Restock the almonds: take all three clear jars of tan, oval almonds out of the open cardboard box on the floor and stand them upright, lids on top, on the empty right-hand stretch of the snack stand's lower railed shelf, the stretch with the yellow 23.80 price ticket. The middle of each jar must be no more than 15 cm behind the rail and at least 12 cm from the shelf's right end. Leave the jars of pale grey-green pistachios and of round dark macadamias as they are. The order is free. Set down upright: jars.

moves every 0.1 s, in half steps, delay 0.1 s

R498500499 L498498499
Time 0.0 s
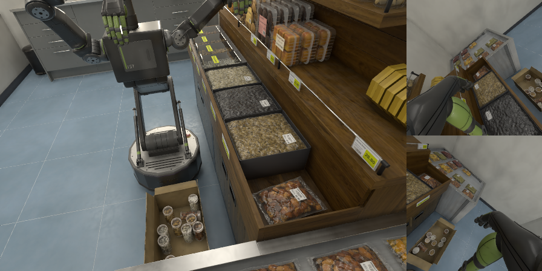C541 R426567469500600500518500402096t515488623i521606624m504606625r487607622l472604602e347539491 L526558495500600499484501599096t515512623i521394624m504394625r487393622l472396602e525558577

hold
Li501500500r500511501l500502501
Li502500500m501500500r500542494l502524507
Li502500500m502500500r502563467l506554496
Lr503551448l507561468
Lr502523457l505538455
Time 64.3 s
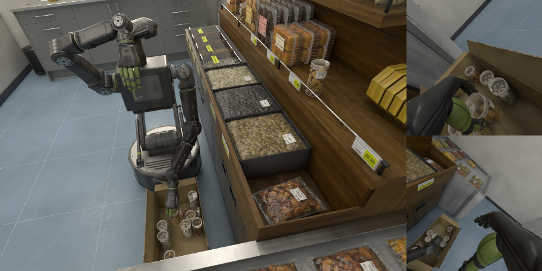C541 R426611469500600500518500402096t515488623i521606624m504606625r487607622l472604602e347583492 L430799432499600493511507599054t515488625i524420625m507418625r490457556l478458551e468717518

R501456503e500458500 L502456501t502473494m499515497e502458501
R500456500e500458500 L500454500e502458501
R500456500e500458500 L500454500e500458500
R499458502e500458500 L500456500e498458499
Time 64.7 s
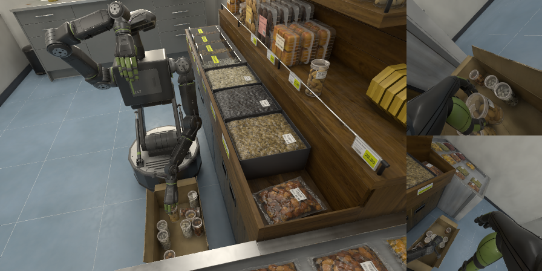C541 R426601469500600500518500402096t515488623i521606624m504606625r487607622l472604602e347574492 L430789432499600493511507599053t515488624i524420625m506418625r490457556l478458551e469708519

R499458502e500458500 L500458500e498458499
R500456500e500458500 L500456500e500458500
R500458500e500458500 L500458500e501458498
R499458502e500460500 L500456500e501458498
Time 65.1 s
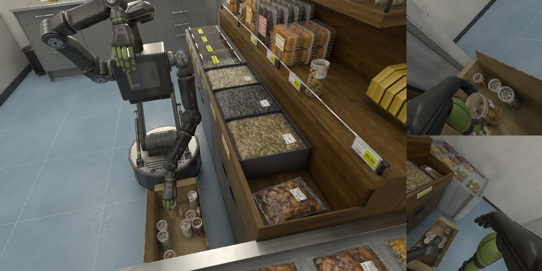C541 R426590469500600500518500402096t515488623i521606624m504606625r487607622l472604602e347562492 L430778432499600493511507599053t515488624i524420625m506418625r490457556l478458551e469696518

R499458502e500460500 L500456500e500460500
R499460502e500460500 L500458500e498460499
R499458502e500460500 L499458502e500460500
R500456500e500460500 L500456500e500460500
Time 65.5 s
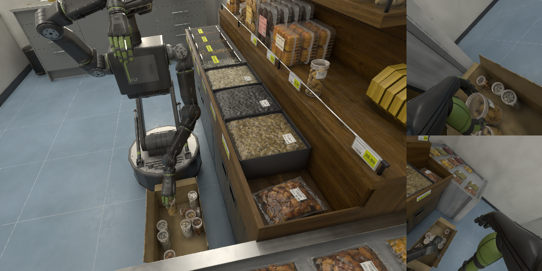C541 R426582469500600500518500402096t515488623i521606624m504606625r487607622l472604602e347555492 L430771432499600493511507599053t515488624i524420625m506418625r490457556l478458551e469690518

R502458501e500460500 L500458500e500460500
R501462503e500460500 L499460502e498460499
R499458502e500458500 L500454500e500458500
R499456502e500458500 L500456500e500458500
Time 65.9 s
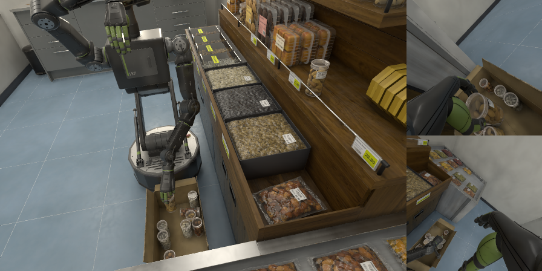C541 R426573469500600500518500402096t515488623i521606624m504606625r487607622l472604602e347547492 L430762432499600493511507599053t515488624i524420625m506418625r490457556l478458551e469681519

R499458502e500460500 L500458500e501458498
R499456502e500460500 L500456500e502460501
R499458502e500460500 L500456500e500460500
R501460503e500460500 L499460502e498460499
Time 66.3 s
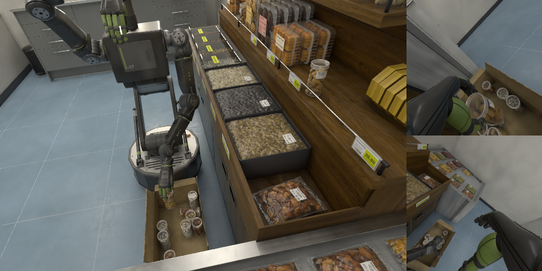C541 R426564469500600500518500402096t515488623i521606624m504606625r487607622l472604602e347537492 L430752432499600493511507599053t515488624i524420625m506418625r490457556l478458551e469672518

R501458503e500460500 L499456502e500460500
R499458502e500460500 L500456500e500458500
R499458502e498460499 L502458501e500458500
R499458502e500460500 L500456500e500458500
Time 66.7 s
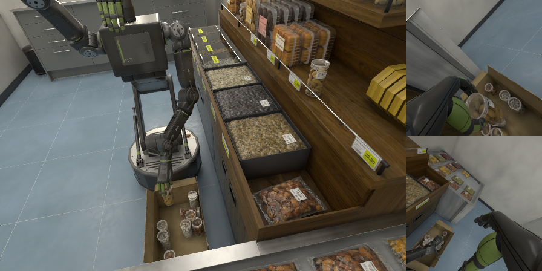C541 R426554469500600500518500402096t515488623i521606624m504606625r487607622l472604602e347526492 L430743432499600493511507599053t515488624i524420625m506418625r490457556l478458551e469660518

R500458504e500458500 L499456502e500460500
R500456504e500458500 L499456502e500460500
R499456502e500458500 L499456502t500473495e500458500
R499456502e500458500 L500456500e500458500
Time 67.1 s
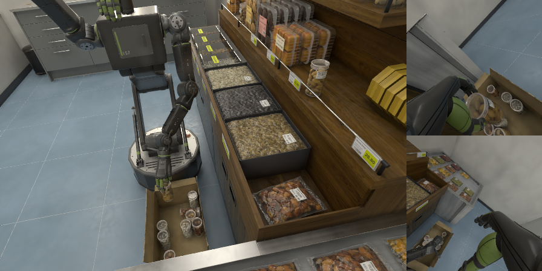C541 R426546469500600500518500402096t515488623i521606624m504606625r487607622l472604602e347519492 L430735432499600493511507599053t515488624i524420625m506418625r490457556l478458551e469654519

R498456504e500458500 L500454500e500458500
R500456504e500458500 L500454500e500458500
R500456504e500458500 L499454502e502458501
R499458502e500460500 L501458503e501458498
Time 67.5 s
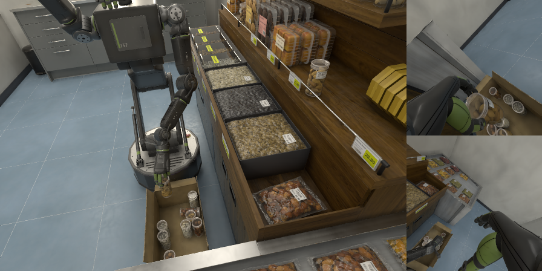C541 R426537469500600500518500402096t515488623i521606624m504606625r487607622l472604602e347510492 L430725432499600493511507599053t514488624i524420625m506418625r490457556l478458551e469644519

R499460502e498460499 L500460500e499458497
R499464502e498460499 L500462500e494458498
R499468502e497462497 L499468502e491458496
R499474502e499472497 L501476503e494468498
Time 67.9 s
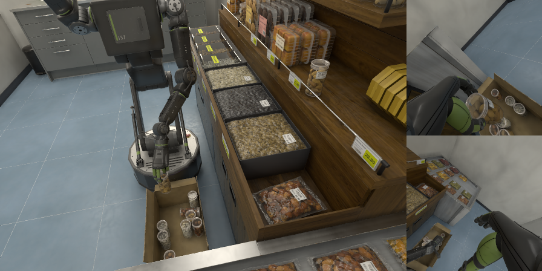C541 R426528469500600500518500402096t515488623i521606624m504606625r487607622l472604602e347499492 L430716432499600493511507599053t514488624i524420625m506418625r490457556l478458551e468633518

R500484504e501484498 L497480501e496482498
R500490504e500492500 L499488502e500492500
L499492502
hold
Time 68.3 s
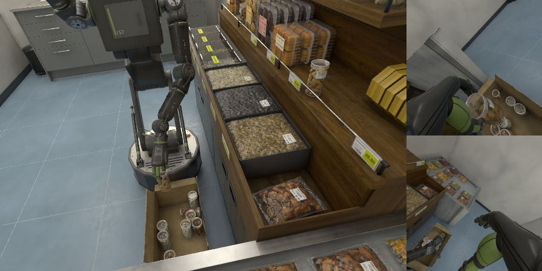C541 R426525469500600500518500402096t515488623i521606624m504606625r487607622l472604602e347496491 L430713432499600493511507599053t514488624i524420625m506418625r490457556l478458551e468630518

hold
hold
hold
hold
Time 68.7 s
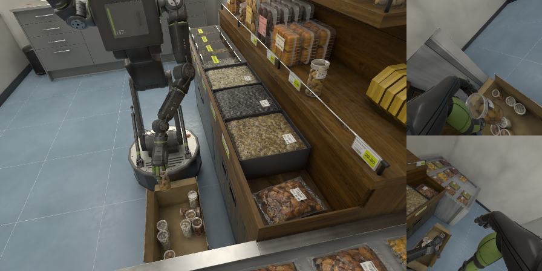C541 R426525469500600500518500402096t515488623i521606624m504606625r487607622l472604602e347496491 L430713432499600493511507599053t514488624i524420625m506418625r490457556l478458551e468630518

Lt502473495
L500492500
L502474501
L504454500
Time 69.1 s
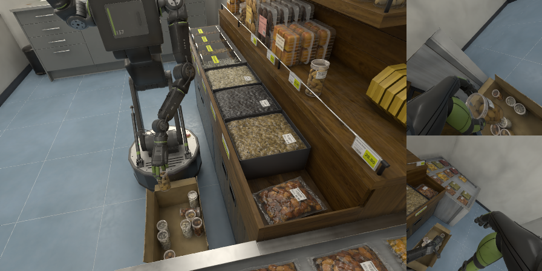C541 R426525469500600500518500402096t515488623i521606624m504606625r487607622l472604602e347496491 L430712432499600493511507599053t514488624i524420625m506418625r490457556l478458551e469630519

L508432497
L511416494
L519404490
L524398488e554482490
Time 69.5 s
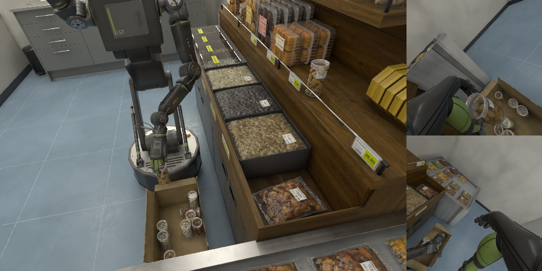C541 R426525469500600500518500402096t515488623i521606624m504606625r487607622l472604602e347496491 L432699432499600493510507599053t514488624i524420625m506418625r490457556l478458551e476630520

L525394486
L525394486
L528392485
L531394487
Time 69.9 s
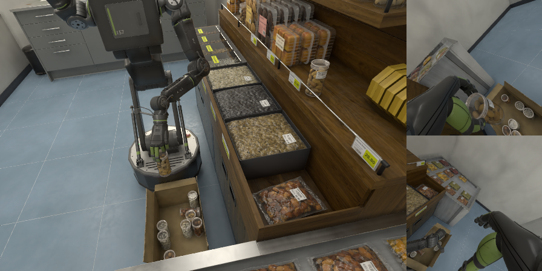C541 R426525469500600500518500402096t515488623i521606624m504606625r487607622l472604602e347496491 L438677429499600493511507599053t514488624i524420625m506418625r490457556l478458551e487626518

L538396487
L546400488e545464479
L554406490e548460483
L562410491
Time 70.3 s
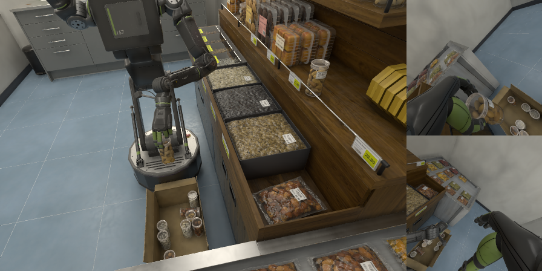C541 R426525469500600500518500402096t515488623i521606624m504606625r487607622l472604602e347496491 L446655426500600493511507599053t514488624i524420625m506418625r490457556l478458551e496620515

L568414491
L572420493
L578426493
L584430495499498502500
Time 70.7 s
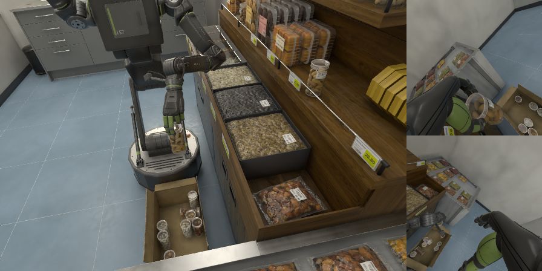C541 R426525469500600500518500402096t515488623i521606624m504606625r487607622l472604602e347496491 L461637424500600493511507599053t514488624i524420625m506418625r490457556l478458551e506611513

L588436497500490500500
L590442496498482499500
L592444496498474499500
L593450499500470500500
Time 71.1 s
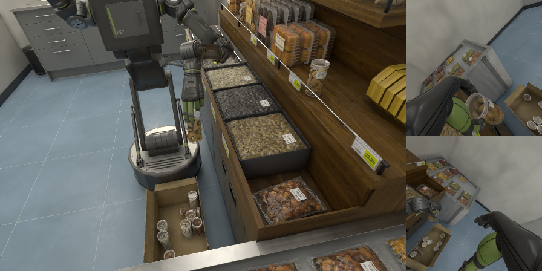C541 R426525469500600500518500402096t515488623i521606624m504606625r487607622l472604602e347496492 L481623423500600492504508600053t514488624i524420625m506418625r490457556l478458551e515604515

L592452501500468500500
L590454502500468500500
L585454504501466498500
L581456507501466498500e521470502
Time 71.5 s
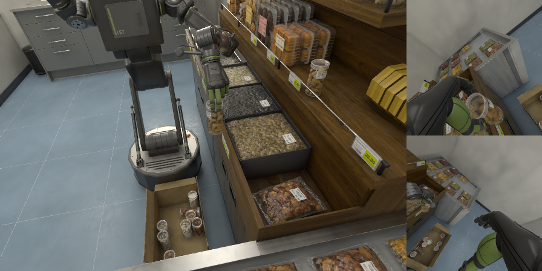C541 R426525469500600500518500402096t515488623i521606624m504606625r487607622l472604602e347496492 L502614423501600493480508598053t514488624i524420625m506418625r490457556l478458551e520598516

L577460512499466497500
L576460516499466497500
L572458519500466500500
L571460522500466500500
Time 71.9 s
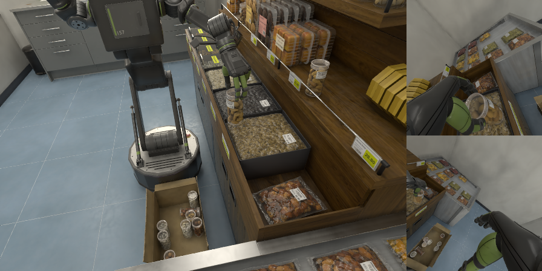C541 R426525469500600500518500402096t515488623i521606624m504606625r487607622l472604602e347497492 L520605425504600493456508589053t514488624i524420625m506418625r490457556l478458551e524592517

L567460525500466500500
L565462531501466498500
L563462536501466498500
L561462542500466500500t503473495
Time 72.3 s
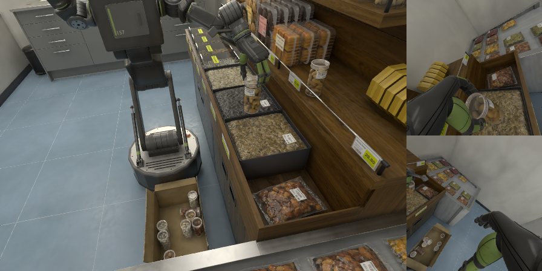C541 R426525469500600500518500402096t515488623i521606624m504606625r487607622l472604602e347497492 L538596431505600495432507573053t514488624i524420625m506418625r490457556l478458551e528587519

L558462549500466500500
L555462555501466498500
L555462561501466498500
L555462566501466498500
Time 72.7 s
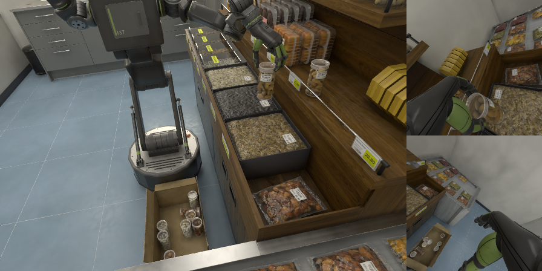C541 R426525469500600500518500402096t515488623i521606624m504606625r487607622l472604602e347497492 L550590440506600496417507555053t516488624i524420625m506418625r490457556l478458551e530584521

L561462568500468500500
L565464568500468500500
L574470562502468501500e516472524
L583476555503472499500e514472523
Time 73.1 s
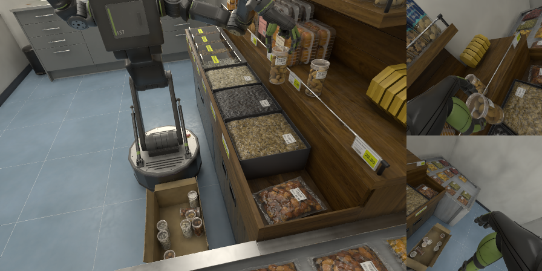C541 R426525469500600500518500402096t515488623i521606624m504606625r487607622l472604602e347497492 L564583455507600497406507532053t516488624i524420625m506419625r490457556l478458551e534579527

L590484543501478498500
L592492535500482500500
L582498527500490500500t500473495
L568506519499496497500
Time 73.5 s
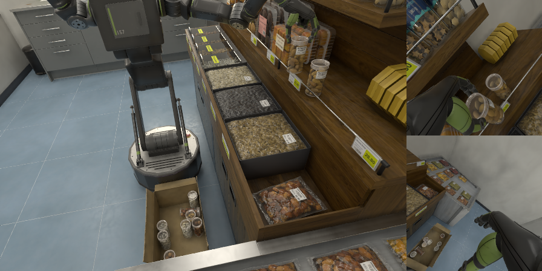C541 R426525469500600500518500402096t515488623i521606624m504606625r487607622l472604602e347496491 L584580465506600500401506515053t516488624i524420625m506419625r490457556l478458551e536574530

L547520511
L527530507
L511534505
L503532503
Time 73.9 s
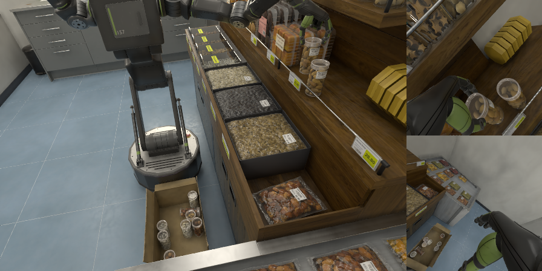C541 R426525469500600500518500402096t515488623i521606624m504606625r487607622l472604602e346496491 L596584467507600500401507513053t515488624i524420625m506418625r490457556l478458551e537573531

L499528502
L497522501
L495518502
L497514503
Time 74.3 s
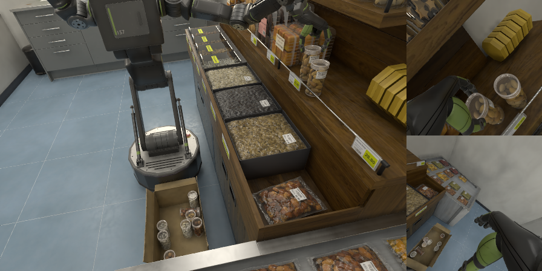C541 R426525469500600500518500402096t515488623i521606624m504606625r487607622l472604602e346496491 L597592467507600499401507513053t515488624i524420625m506418625r490457556l478458551e537576534

L497512501
L497510501
hold
hold
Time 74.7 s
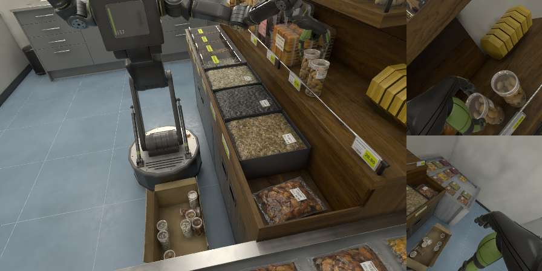C541 R426525469500600500518500402096t515488623i521606624m504606625r487607622l472604602e346496491 L597596467507600499401507513053t515488624i524420625m506418625r490457556l478458551e537578535

hold
hold
hold
L495494502
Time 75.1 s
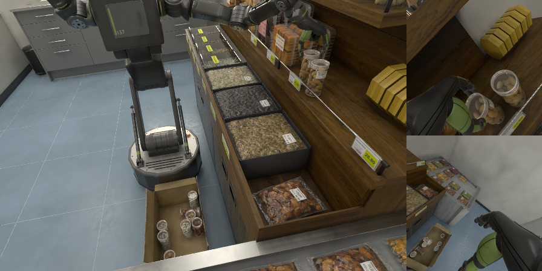C541 R426525469500600500518500402096t515488623i521606624m504606625r487607622l472604602e347496491 L597596467507600499401507513053t515488624i524420625m506418625r490457556l478458551e537578535

L494494504
hold
hold
hold
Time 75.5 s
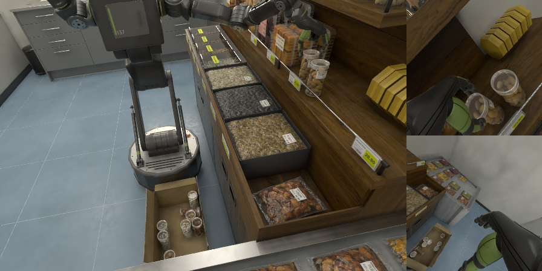C541 R426525469500600500518500402096t515488623i521606624m504606625r487607622l472604602e347496491 L597595468507600499401507513053t515488624i524420625m506418625r490457556l478458551e537578536

hold
hold
hold
hold
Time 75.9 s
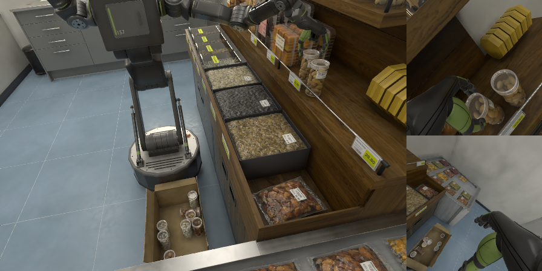C541 R426525469500600500518500402096t515488623i521606624m504606625r487607622l472604602e347496491 L597596468507600499401507513053t515488624i524420625m506418625r490457556l478458551e537578536

hold
hold
hold
hold
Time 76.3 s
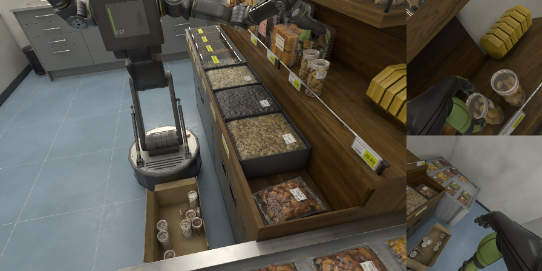C541 R426525469500600500518500402096t515488623i521606624m504606625r487607622l472604602e347496491 L597595468507600499401507513053t515488624i524420625m506418625r490457556l478458551e537578536

hold
hold
hold
hold
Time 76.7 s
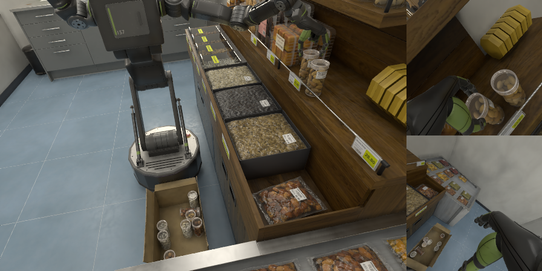C541 R426525469500600500518500402096t515488623i521606624m504606625r487607622l472604602e346496491 L597596468507600499401507513053t515488624i524420625m506418625r490457556l478458551e537578536

Lt500473495m501515497
hold
hold
hold
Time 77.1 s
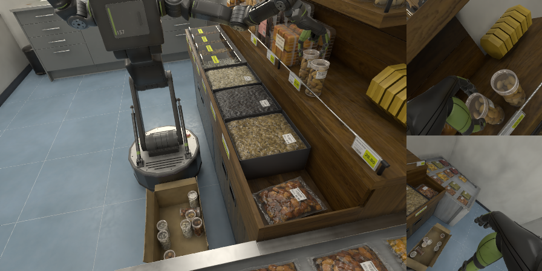C541 R426525469500600500518500402096t515488623i521606624m504606625r487607622l472604602e346496491 L597596468507600499401507513053t514488624i524420625m507418626r490457556l478458551e537578536

hold
hold
hold
hold
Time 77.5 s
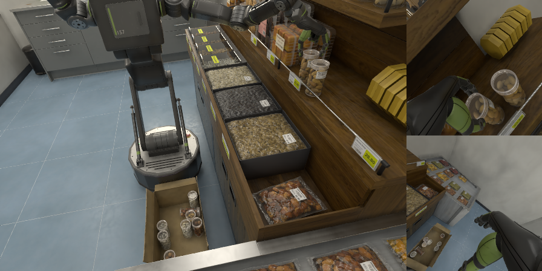C541 R426525469500600500518500402096t515488623i521606624m504606625r487607622l472604602e346496491 L597596468507600499401507513053t514488624i524420625m507418626r490457556l478458551e537578536

hold
hold
hold
Lt503473495i498512498
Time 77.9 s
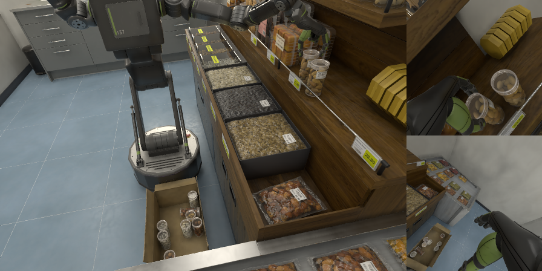C541 R426525469500600500518500402096t515488623i521606624m504606625r487607622l472604602e347496491 L597596468507600499401507513053t514488624i524420625m507418626r490457556l478458551e537578536

hold
hold
hold
hold
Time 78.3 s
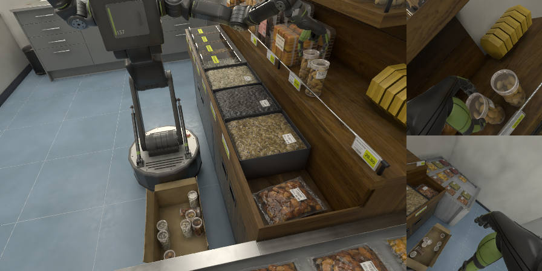C541 R426525469500600500518500402096t515488623i521606624m504606625r487607622l472604602e347496491 L597596468507600499401507513053t515488624i524420625m507418626r490457556l478458551e537578536

hold
Lt501479497i499509499m500511498
Lt500493500i500503500m500504500
Lt500501500i500499500m500499500
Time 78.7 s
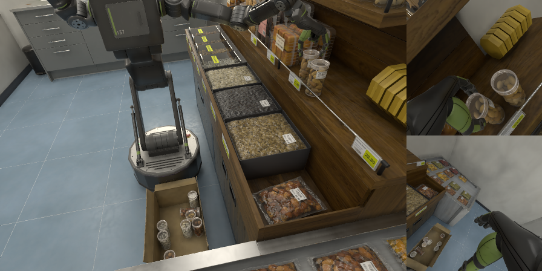C541 R426525469500600500518500402096t515488623i521606624m504606625r487607622l472604602e347496491 L597596468507600499401507513054t515488624i524420625m507418626r490457556l478458551e537578536

Lt500503500i500497500m500497500
Lt500504500i500495500m500495500
Lt500510500i499489500m500489500r500502504l500502503
Lt500507500i499491500m500494500r500501504l501503505
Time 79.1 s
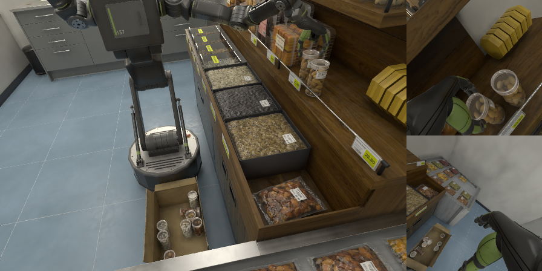C541 R426525469500600500518500402096t515488623i521606624m504606625r487607622l472604602e347496491 L597595468507600499401507513060t515491624i524417625m507415626r490457556l478458551e537578536

L497498501t500504500i500496500r500502507l501503505
Lm499501499l501501504
Lt500499500i500501500r500500503l500500504
Lr500500502
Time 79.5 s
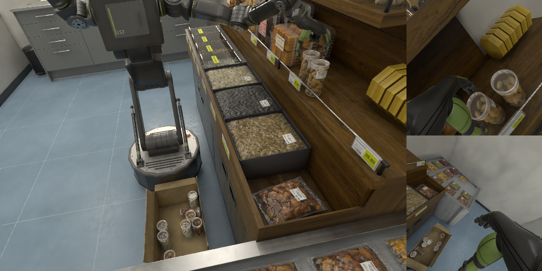C541 R426525469500600500518500402096t515488623i521606624m504606625r487607622l472604602e347496491 L597595468507600499401507513074t515498624i524409626m507409626r490460563l479461556e537578535

Lr500500502
Lr500500502
Lr500500502l501500501
L497492503
L497478503
